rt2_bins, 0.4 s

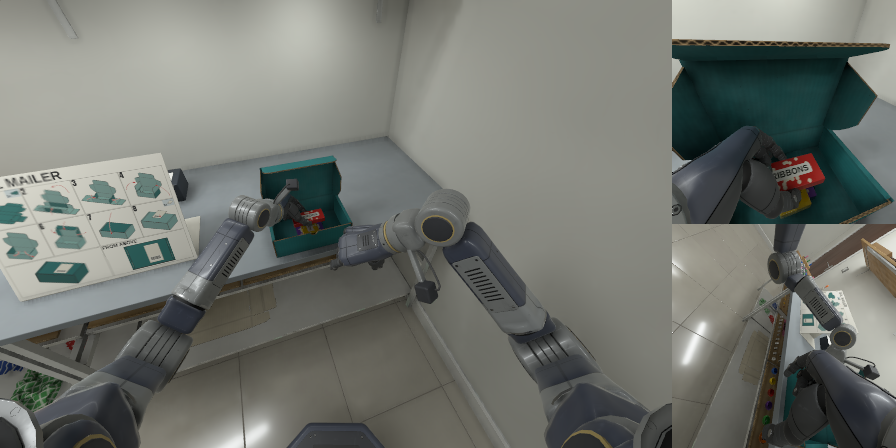R 437 -39 943, 34 1 -94, -2 100 0, 50, tips 15 3 124, 16 91 126, 6 44 74, -10 40 66, -21 39 59. L 668 95 873, 21 -58 -79, -94 -34 0, 27, tips 16 -17 124, 15 -71 125, 6 -45 63, -10 -43 57, -22 -41 52. Base. Camera 115 0 1396, 71 0 -71, 1 -100 0

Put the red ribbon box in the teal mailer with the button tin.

0 128 128 128 128 128 128 122 128 128 128 128 128 128 128 128 128 128 128 128 128 128 128 129 128 113 128 128 128 222 127 134 129 127 122 129 128 129 129 128 128 128 128 128 128 128 128 128
